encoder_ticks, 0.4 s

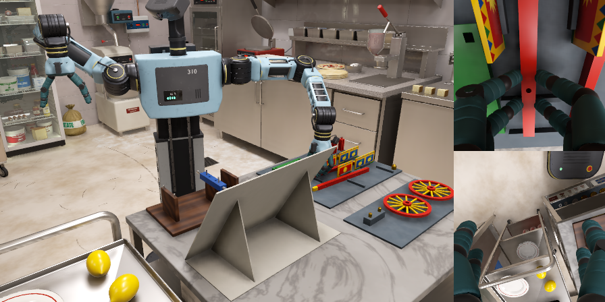R joints 44 132 -19 124 -48 97 104, 263 -394 365, 0 0 -100, 0 100 0, 112, tips 19 -66 131, 19 66 131, -19 66 131, -19 -66 131. L joints 86 94 -110 108 -96 66 32, 356 457 32, 2 -4 -100, 95 31 1, 10, tips 19 12 130, 19 -14 131, -19 -14 131, -19 13 131. Torso joints 715. Base. Camera 1523 -227 645, -90 25 -37, 28 96 -2
2550,3547,1830,3463,1506,3156,3231,112,19,-66,131,19,66,131,-19,66,131,-19,-66,131,3032,3123,792,3280,961,2795,2416,10,19,12,130,19,-14,131,-19,-14,131,-19,13,131,715,0,0,2048

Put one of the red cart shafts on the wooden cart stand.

2551,3548,1829,3463,1506,3156,3231,112,19,-66,131,19,66,131,-19,66,131,-19,-66,131,3055,3150,834,3314,966,2863,2388,0,19,-1,124,19,7,120,-19,8,120,-19,-8,120,715,0,0,2048
